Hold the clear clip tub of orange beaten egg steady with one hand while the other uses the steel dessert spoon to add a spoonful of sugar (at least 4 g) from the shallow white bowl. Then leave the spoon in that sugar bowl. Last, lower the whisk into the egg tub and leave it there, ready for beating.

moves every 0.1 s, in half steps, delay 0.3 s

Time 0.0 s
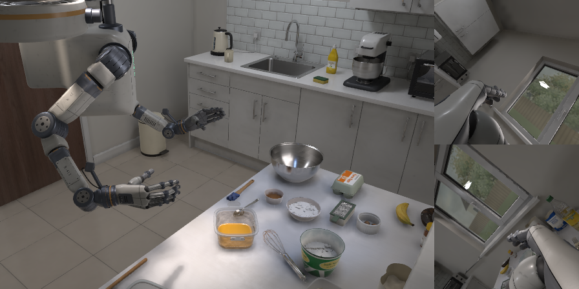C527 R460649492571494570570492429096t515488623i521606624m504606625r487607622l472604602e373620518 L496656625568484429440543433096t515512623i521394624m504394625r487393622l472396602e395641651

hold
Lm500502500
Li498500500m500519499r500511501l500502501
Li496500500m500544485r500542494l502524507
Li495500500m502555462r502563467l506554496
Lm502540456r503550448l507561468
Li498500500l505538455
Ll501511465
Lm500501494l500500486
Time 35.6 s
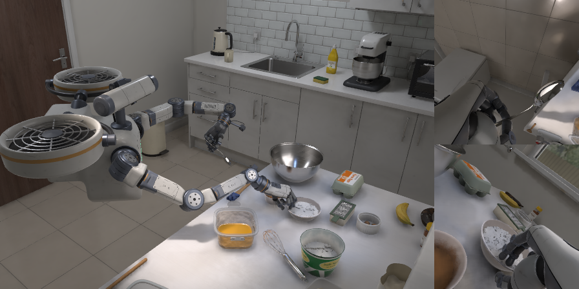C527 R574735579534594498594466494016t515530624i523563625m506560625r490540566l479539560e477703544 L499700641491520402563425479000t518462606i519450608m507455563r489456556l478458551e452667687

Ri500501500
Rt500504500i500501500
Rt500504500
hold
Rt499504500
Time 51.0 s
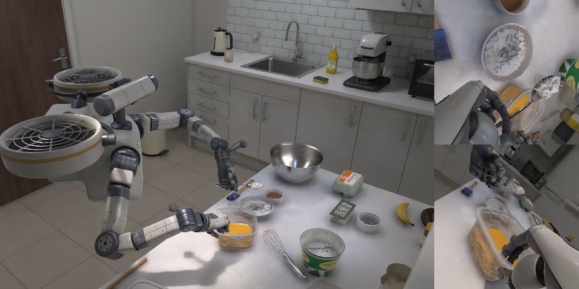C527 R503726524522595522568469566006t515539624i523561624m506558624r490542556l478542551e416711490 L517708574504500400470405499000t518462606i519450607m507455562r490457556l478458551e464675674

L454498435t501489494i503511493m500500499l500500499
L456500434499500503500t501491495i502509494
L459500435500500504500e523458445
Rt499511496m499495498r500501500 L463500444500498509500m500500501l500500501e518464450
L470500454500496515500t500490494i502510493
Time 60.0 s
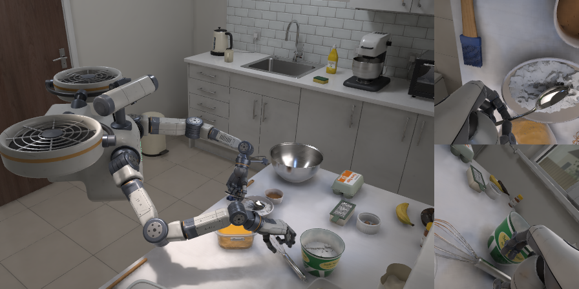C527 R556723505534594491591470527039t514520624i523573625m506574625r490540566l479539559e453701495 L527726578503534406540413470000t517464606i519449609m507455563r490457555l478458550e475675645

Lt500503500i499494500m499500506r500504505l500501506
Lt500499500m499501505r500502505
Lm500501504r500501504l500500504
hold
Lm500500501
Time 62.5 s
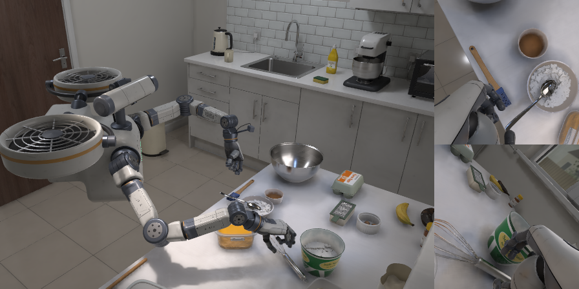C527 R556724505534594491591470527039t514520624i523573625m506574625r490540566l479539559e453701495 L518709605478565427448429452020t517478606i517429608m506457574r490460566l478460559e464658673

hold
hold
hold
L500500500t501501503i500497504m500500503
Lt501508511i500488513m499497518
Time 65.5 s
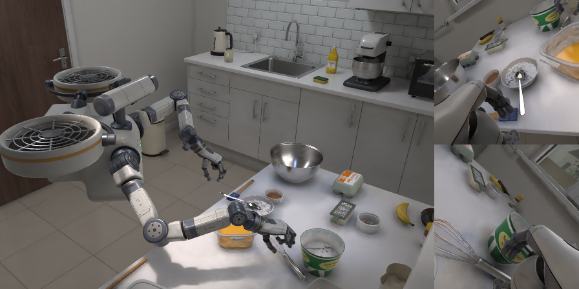C527 R556724505534594491591470527039t514520624i523573625m506574625r490540566l479539559e453701495 L497717604510598484403513521025t515473623i523433625m506432625r490460565l479460559e456657683

L495506498502506495500
hold
hold
hold
hold
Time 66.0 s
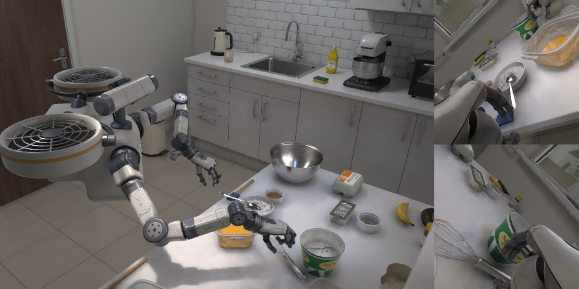C527 R556724505534594491591470527039t514520624i523573625m506574625r490540566l479539559e453701495 L494722603522597490411524539030t515476624i523431625m506430625r490459566l479460559e456660683

hold
hold
hold
hold
hold
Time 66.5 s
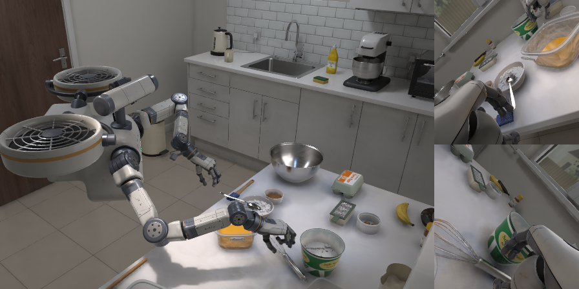C527 R556724505534594491591470527039t514520624i523573625m506574625r490540566l479539559e453701495 L494722603522597490411524539031t515476624i523431625m506430625r490459566l479460559e456661683

hold
hold
L500512500
L502526499
L504544498
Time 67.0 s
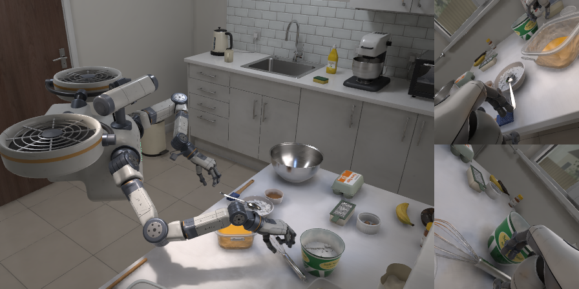C527 R556724505534594491591470527039t514520624i523573625m506574625r490540566l479539559e453701495 L494722603522597490411524539031t515476624i523431625m506430625r490459566l479460559e456660683

L505554497
L511550495
L517536494
L521518493e514504482
L522506490e515492484
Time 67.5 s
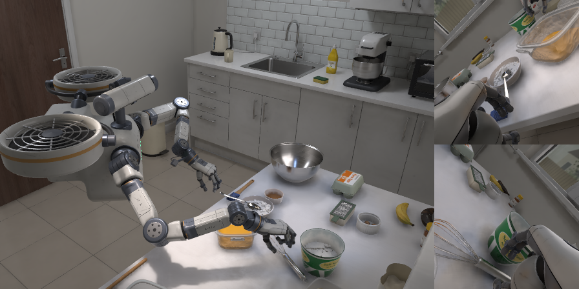C527 R556724505534594491591470527039t514520624i523573625m506574625r490540566l479539559e453701495 L494730602522597490411524539031t515476624i523431625m506430625r490459566l479460559e457667682

L524500489e512494488
L523498492e509498487
L521498493e508498489
L515496493e506498493
L504488498
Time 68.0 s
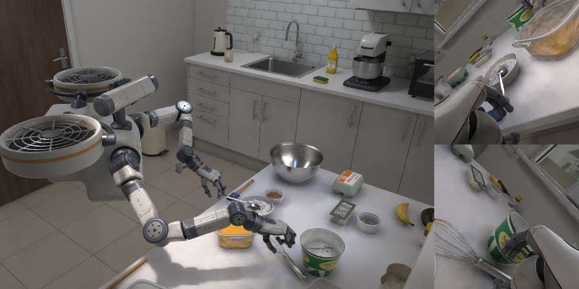C527 R556724505534594491591470527039t514520624i523573625m506574625r490540566l479539559e453701495 L500735600522597490411524539030t515476624i523431625m506430625r490459566l479460559e461669678

L495474504
L498456510500502500500
L509444514500506500500
L535452514497518499500
L563468513493530499500e480460514
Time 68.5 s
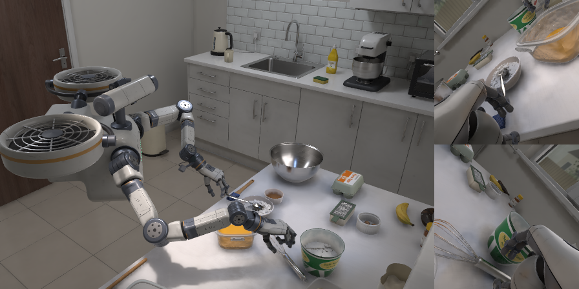C527 R556724505534594491591470527039t514520624i523573625m506574625r490540566l479539559e453701495 L502732599522597490411524539030t515476624i523431625m506430625r490459566l479460559e461667678

L575484509490538498500e492464502
L577496504489542496500e511460477
L573506497489544496500e533446443
L573510490489544494500e548448414
L568510486488542492500e549484415
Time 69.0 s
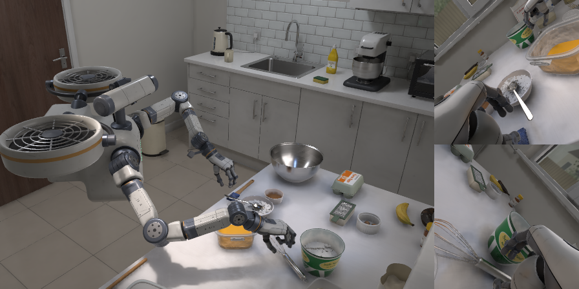C527 R556724505534594491591470527039t514520624i523573625m506574625r490540566l479539559e453701495 L514722602520596482421527555031t515476624i523431625m506430625r490459566l479460559e457657681

L547514487491536495500e540520439
L533512489495526498500e528530461
L517506494497514499500e514522482
L505502497
hold
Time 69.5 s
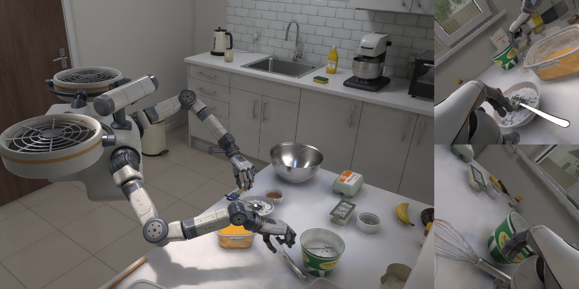C527 R556724505534594491591470527039t514520624i523573625m506574625r490540566l479539559e453701495 L531724599514593466448536578031t515476624i523431625m506430625r490459566l479460559e468650663

hold
hold
hold
hold
hold
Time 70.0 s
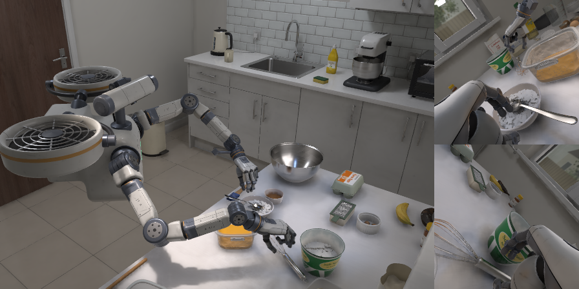C527 R556724505534594491591470527039t514520624i523573625m506574625r490540566l479539559e453701495 L533725598512593464453537580031t515476624i523431625m506430625r490459566l479460559e470653660

hold
hold
hold
L500522491t500496500i500503500m500503500e505524502
L502544481t500494500i500504500m500504500e510548502
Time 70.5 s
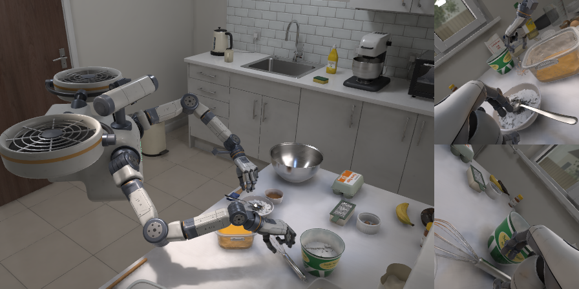C527 R556724505534594491591470527039t514520624i523573625m506574625r490540566l479539559e453701495 L533725598512593464453537580031t515476624i523431625m506430625r490459566l479460559e469653660

L503544483i500504500m500504500e507546501
L504528489t500495500i500504500m500504500e505530497
L501514493t500496500i500504500m500504500e502516499
L500508496t500496500i500504500m500504500e501512502
Lt500495500i500504500m500504500
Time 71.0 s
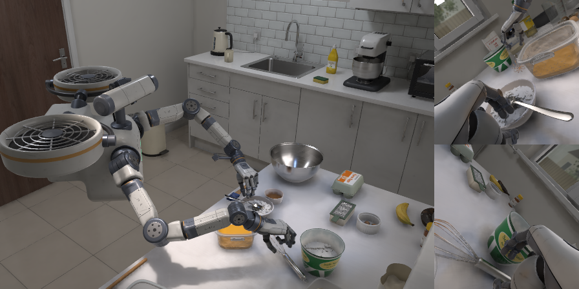C527 R556724505534594491591470527039t514520624i523573625m506574625r490540566l479539559e453701495 L533732596512593464453537580022t515471625i523434625m506434625r490459566l479460559e471660660

Lt500495500i500504500m500504500
Lt500495500i500504500m500504500
Lt500495500i500505500m500504500
Lt499495500i500505500m500505500
Li500501500m500501500
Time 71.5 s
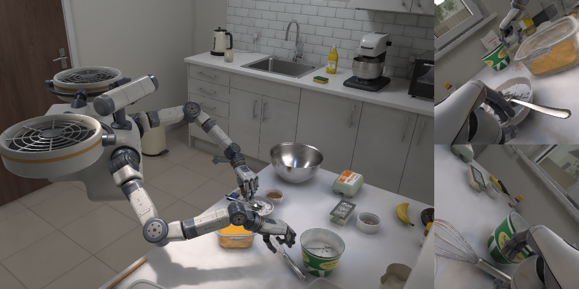C527 R556724505534594491591470527039t514520624i523573625m506574625r490540566l479539559e453701495 L534734595512593464453537580009t515464625i523440625m506440625r490459566l479460559e471662660

Lt500495498i499502499m500502499r500500499
Lt502488495i499506497m500505497r500500497l500500498
Lt502482492i498510496m499509495
Lr500500497l500500497
Lt502483493m499509496r499500497
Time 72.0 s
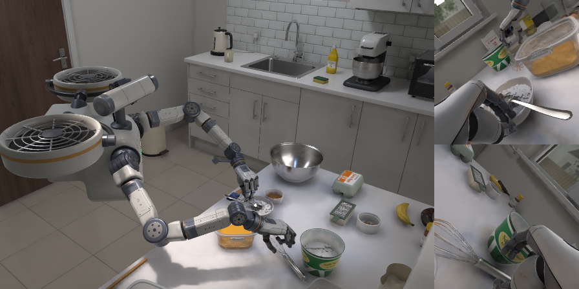C527 R556724505534594491591470527039t514520624i523573625m506574625r490540566l479539559e453701495 L534734595512593464453537580001t515459625i524443626m506443625r490459566l479460559e471662660

Ll501500498
Lr500500497l501499498
Ll500499498
Lr500499497l500500498
Ll500500498
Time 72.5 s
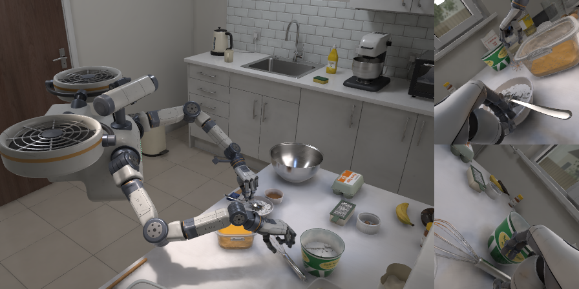C527 R556724505534594491591470527039t514520624i523573625m506574625r490540566l479539559e453701495 L534734595512593464453537580000t515458624i523445625m506444625r490460561l479460556e471662660

hold
Lr500499498l500499498
hold
hold
Lr499499499
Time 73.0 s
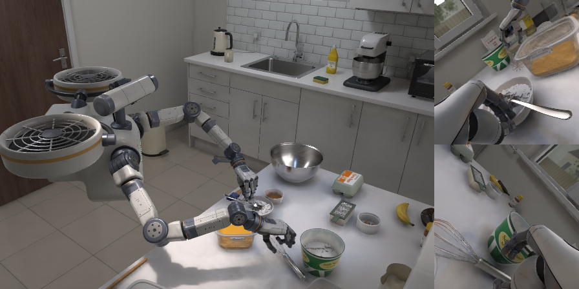C527 R556724505534594491591470527039t514520624i523573625m506574625r490540566l479539559e453701495 L534734595512593464453537580000t515458624i523445625m506444625r490459558l479460553e471662660

hold
hold
hold
hold
hold
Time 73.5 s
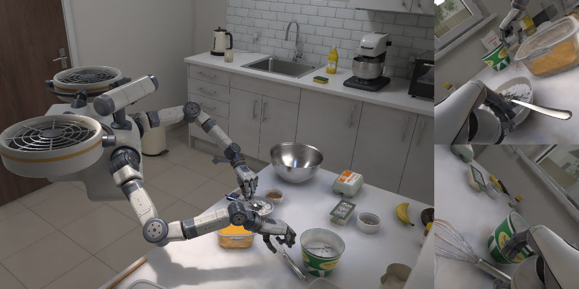C527 R556724505534594491591470527039t514520624i523573625m506574625r490540566l479539559e453701495 L534734595512593464453537580000t515458624i523445625m506444625r490458556l478459551e471662660

hold
hold
hold
hold
hold
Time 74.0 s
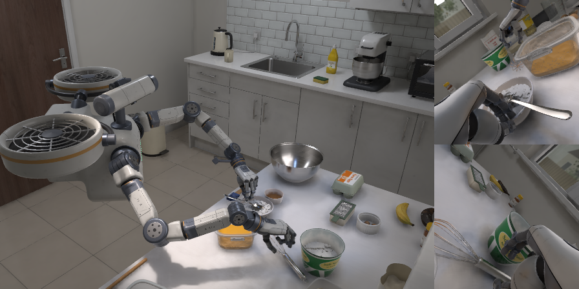C527 R556724505534594491591470527039t514520624i523573625m506574625r490540566l479539559e453701495 L534734595512593464453537580000t515458624i523445625m506444625r489457556l478459551e471662660

hold
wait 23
Ri500501500 L505498496500498500500
Rt501506500i500498500m500498500r500500499 L509498491500494500500t501483493
Rt501502501r499500500 L518500483498488501500e505512491
Rt501506500m500498500r500500499 L526500475498484501500e507514486
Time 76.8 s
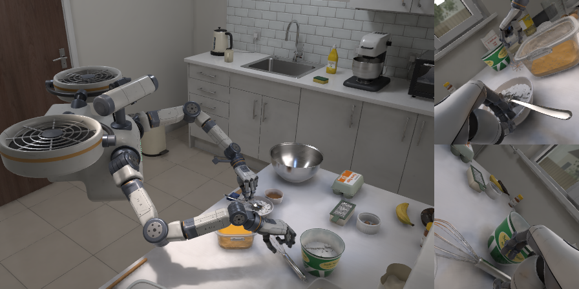C527 R556724505534594491591470527039t514520624i523573625m506574625r490540566l479539559e453701495 L534734595512593464453537580000t515458624i523445625m506444625r489457556l478459551e471662660

Rt500499500r500500501 L534500469498476501500e511516477
L541500465496470502500
R501504502 L547502467496468500500
R504506503501502497500 L551498472494468496500
R509514505500504496500 L552500480492468497500
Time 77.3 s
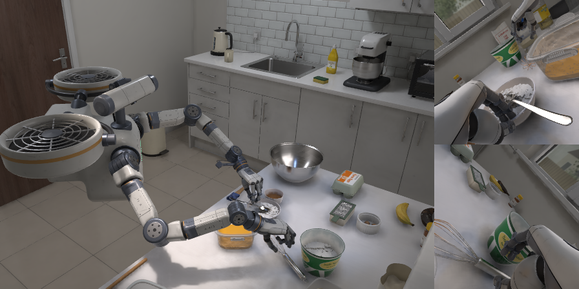C527 R556724505534594491591470527032t515524624i523571625m506571625r490540566l479539559e453701495 L541734588517592465441538571000t514458624i523446625m506444625r489457556l478459551e473665657

R511522508500506496500 L554500484491470495500
R514528511502506495500 L555500490492472493500
R515530508502506495500 L556500496492472493500
R513530505501506497500 L557498500492472493500
R512528503 L555498501493474490500t503483493m500510495
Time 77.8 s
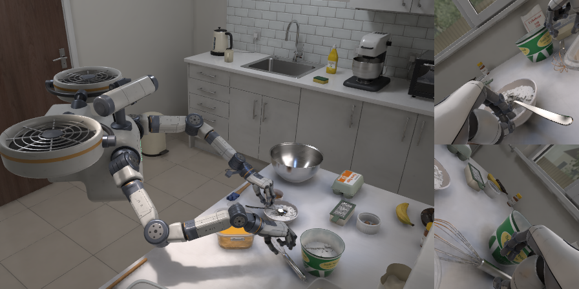C527 R558727506536593490591467524034t515522624i523571625m506571625r490540566l479539559e454703496 L555734582529589465424544549000t514458624i523446625m506444625r489457556l478459551e475673649

R511522499 L548500504495476489500
R508516498499500498500 L541502507496480491500
R504510500 L529500504497486493500
R502508499 L518498501498492496500
L509498500499496498500
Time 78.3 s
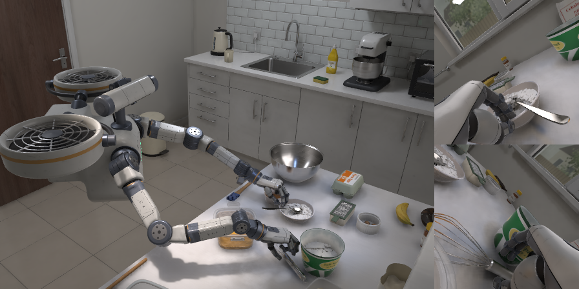C527 R561734507537592490592465521034t515522624i523571625m506571625r490540566l479539559e455706500 L568734582542585468419551529000t514458624i523446625m507444625r489457556l478459551e474685638

hold
L501500502
hold
hold
Lt503483493i499506498m498511495
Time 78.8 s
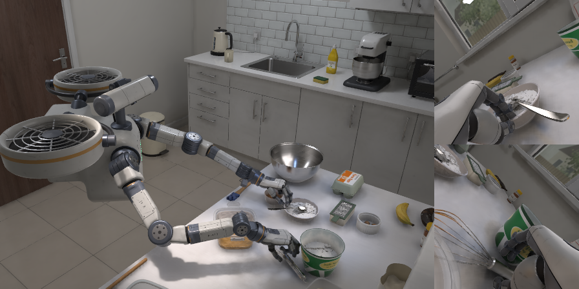C527 R562736507538592489591465521034t515522624i523571625m506571625r490540566l479539559e455707501 L573734583547583470419554522000t514458624i523446625m507444625r489457556l478459551e473688632

hold
hold
hold
hold
hold
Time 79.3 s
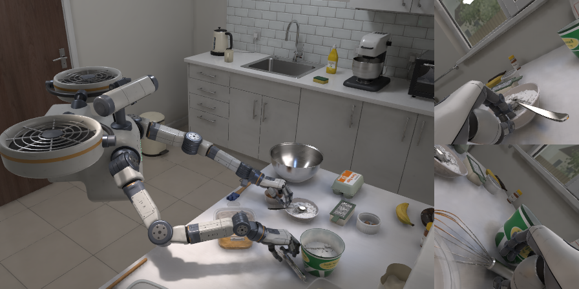C527 R562736507538592489591465521034t515522624i523571625m506571625r490540566l479539559e455707501 L573734583547583470419554522000t514458624i523446625m505443625r489457556l478459551e473688631

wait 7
Lt504483493i499507497m500512493
hold
hold
hold
hold
hold
hold
